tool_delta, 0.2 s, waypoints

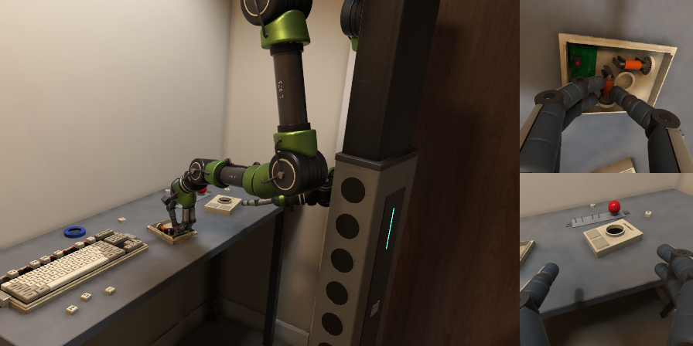R 42 522 1372, -71 34 62, 66 1 75, 111, tips 0 -65 145, 12 64 147, -12 64 147. L -206 584 1253, -15 98 13, -76 -20 62, 8, tips 0 12 146, 12 -10 146, -12 -16 146. Base. Camera 1417, 3 30 95, 100 -8 0

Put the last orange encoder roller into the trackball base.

R500500500500500500501t500500500i500500500m500500500 L500499504500500501492t500491496i500506498m500507498
